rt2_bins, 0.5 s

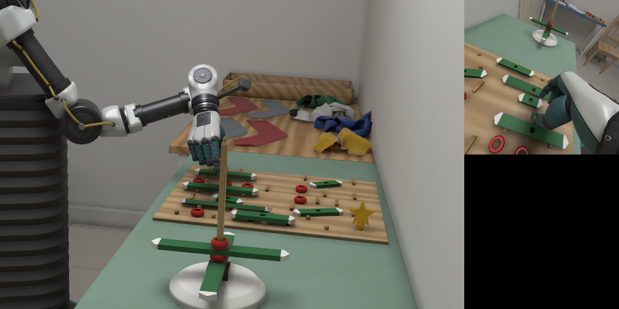R 519 -359 79, 29 -15 -95, -40 -91 2, 20, tips 15 22 124, 15 72 125, 6 43 74, -10 40 66, -21 39 59. Base. Camera 212 -1744 513, 22 94 -27, 97 -22 5

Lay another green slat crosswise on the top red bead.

0 137 103 107 139 141 130 237 128 135 127 129 121 127 128 128 127 128 128 127 128 128 127 128 128 128
